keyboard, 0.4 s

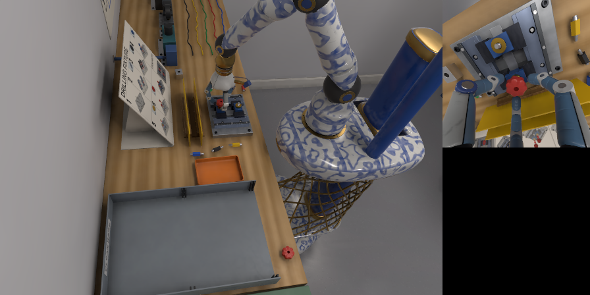R 60 827 855, 0 100 0, -70 0 -71, 47, tips 0 -32 146, 27 15 146, -27 16 146. Base. Camera 910, 6 79 61, 100 -7 0

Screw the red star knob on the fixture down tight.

> q30
